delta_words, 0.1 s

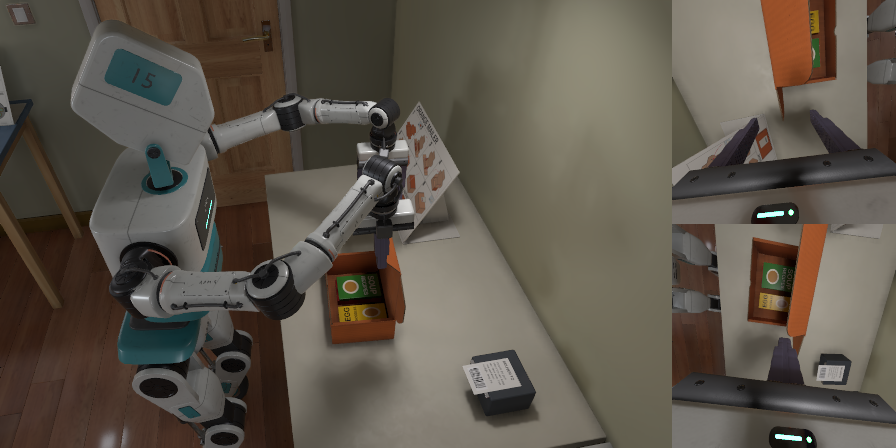R 86 853 812, 4 100 5, 100 -4 9, 0. L 105 904 1110, 0 100 0, -100 0 -9, 95. Base. Camera 1156, -1 67 74, 100 2 0

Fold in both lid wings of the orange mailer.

R right 28 down 24 near 31 tipnear 2 tipleft 2 open 1 L right 0 B500500500
